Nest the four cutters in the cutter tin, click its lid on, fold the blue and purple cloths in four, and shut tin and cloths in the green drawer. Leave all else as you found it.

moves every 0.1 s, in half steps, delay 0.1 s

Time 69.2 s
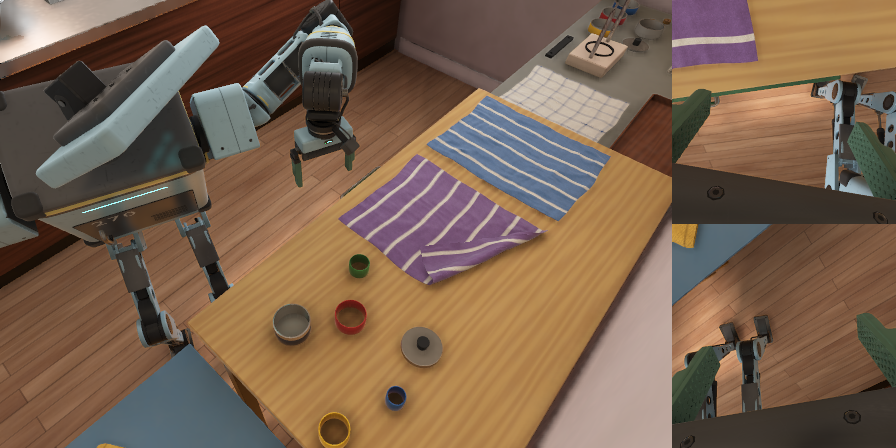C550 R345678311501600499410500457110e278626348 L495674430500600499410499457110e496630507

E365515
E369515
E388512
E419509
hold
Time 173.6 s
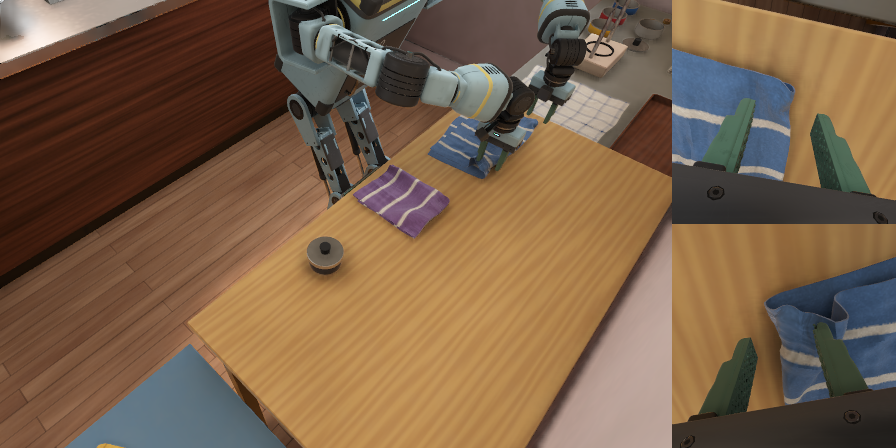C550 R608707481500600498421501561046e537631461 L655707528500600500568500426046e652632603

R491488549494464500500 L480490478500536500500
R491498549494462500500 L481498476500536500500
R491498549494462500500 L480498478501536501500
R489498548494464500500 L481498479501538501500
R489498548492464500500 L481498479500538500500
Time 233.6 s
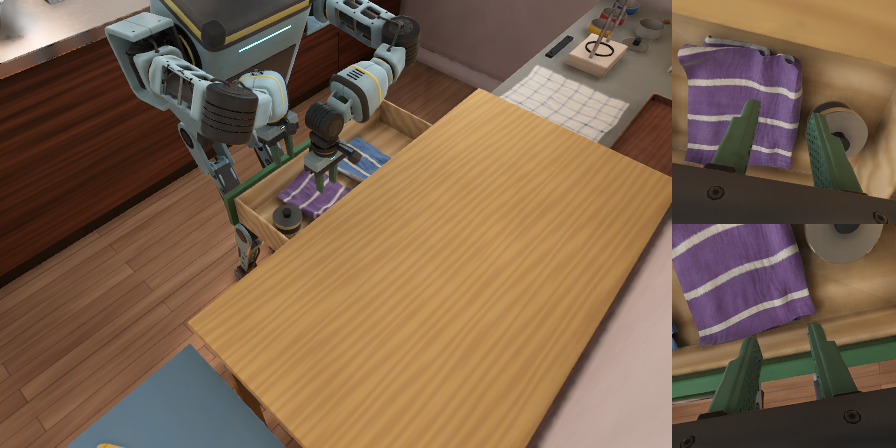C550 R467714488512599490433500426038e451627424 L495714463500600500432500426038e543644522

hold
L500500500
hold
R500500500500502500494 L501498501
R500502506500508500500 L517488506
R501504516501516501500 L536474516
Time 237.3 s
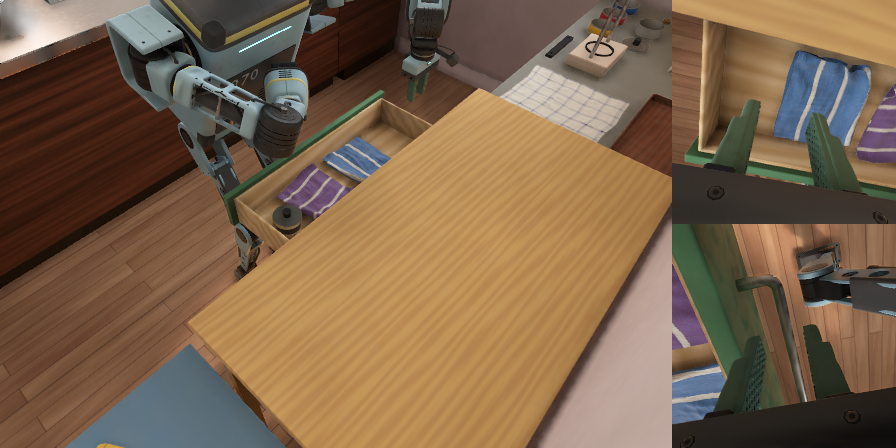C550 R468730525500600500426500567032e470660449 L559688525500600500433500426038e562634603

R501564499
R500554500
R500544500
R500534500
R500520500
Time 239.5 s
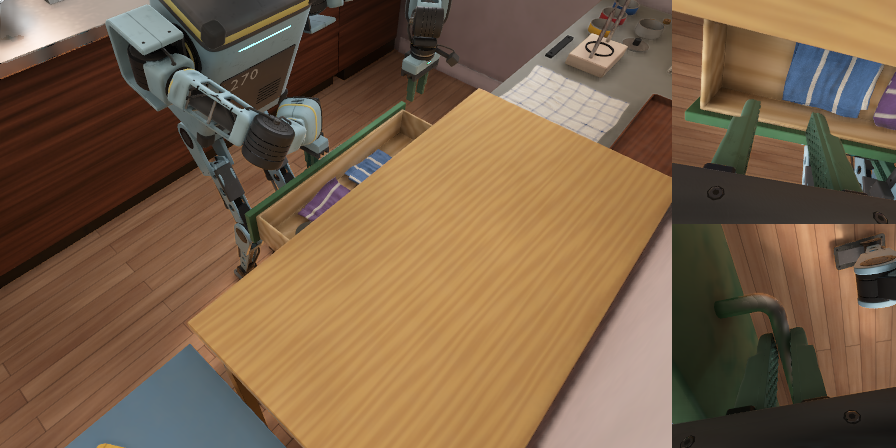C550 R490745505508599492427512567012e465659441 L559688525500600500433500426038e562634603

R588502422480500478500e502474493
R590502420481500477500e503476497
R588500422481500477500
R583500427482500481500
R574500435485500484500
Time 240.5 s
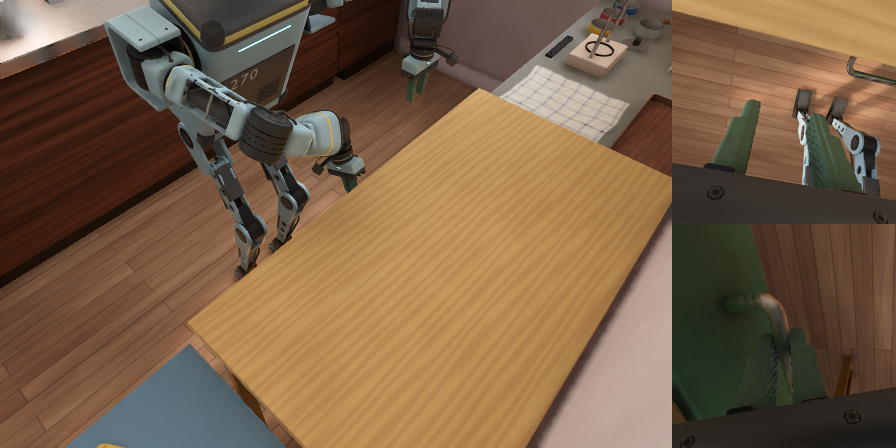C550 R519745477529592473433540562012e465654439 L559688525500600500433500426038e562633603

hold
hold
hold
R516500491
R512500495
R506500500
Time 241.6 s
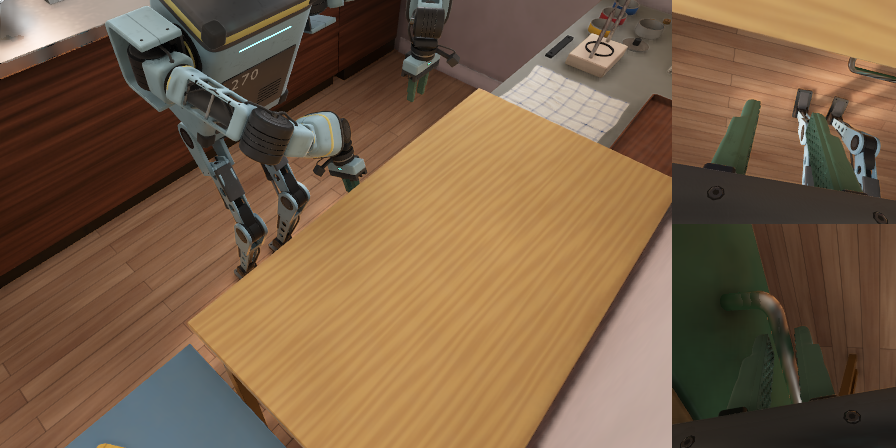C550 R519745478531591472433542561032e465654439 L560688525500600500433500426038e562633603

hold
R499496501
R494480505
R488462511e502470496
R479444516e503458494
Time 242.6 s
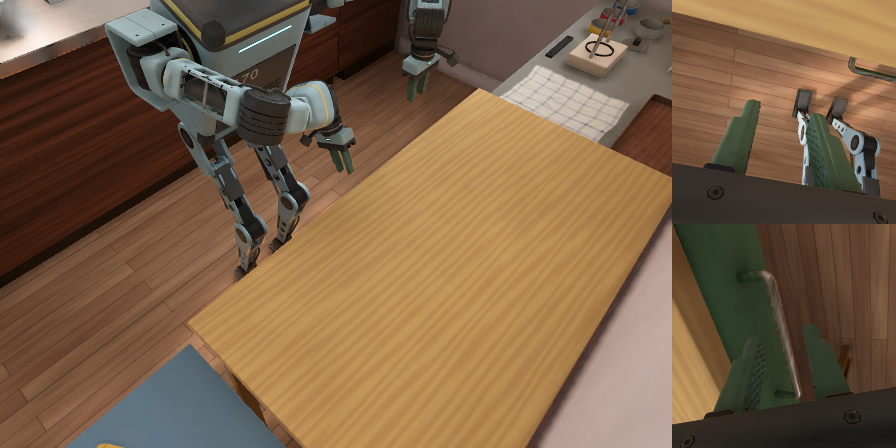C550 R508720488531591472433542561032e465638438 L559688525500600500433500426038e562633603

R468440530
R478460520
R488480511
hold
hold
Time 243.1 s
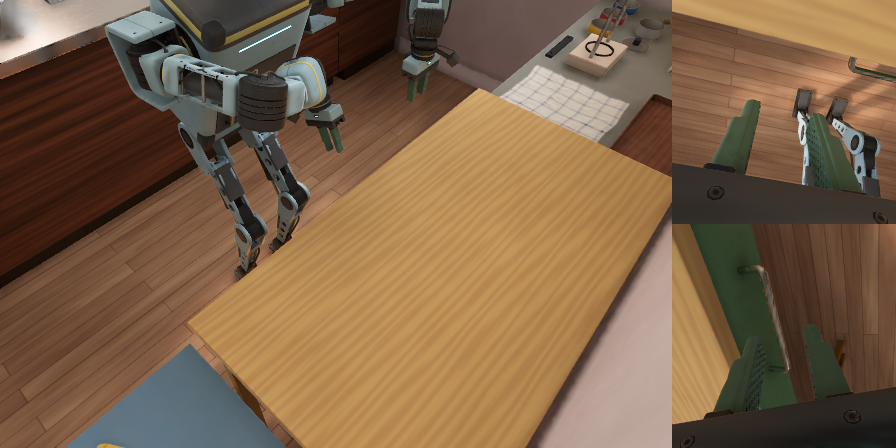C550 R503711492531591472433542561032e465633439 L559688525500600500433500426038e562633603

hold
hold
hold
hold
hold
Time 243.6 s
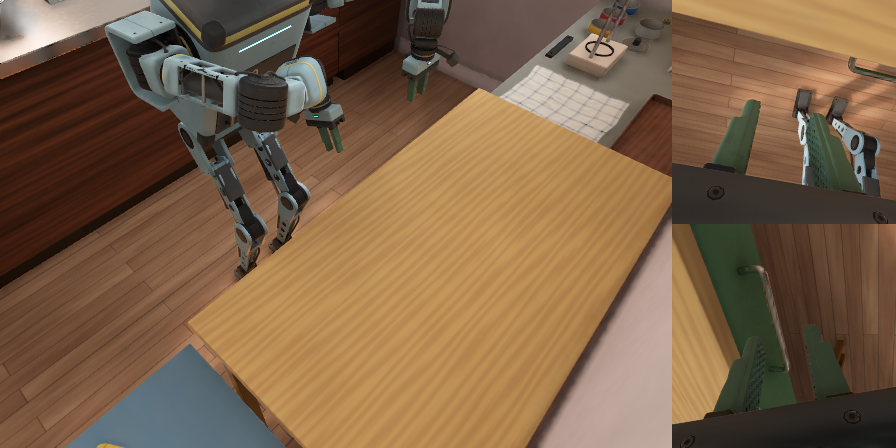C550 R503711492531591472433542561032e465633439 L559688525500600500433500426038e562633603

hold
hold
hold
hold
hold
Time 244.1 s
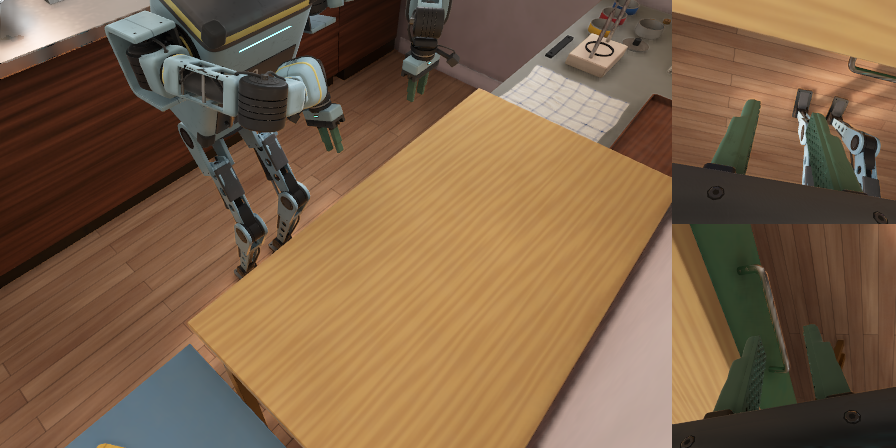C550 R503711492531591472433542561032e465633439 L559688525500600500433500426038e562633603

done
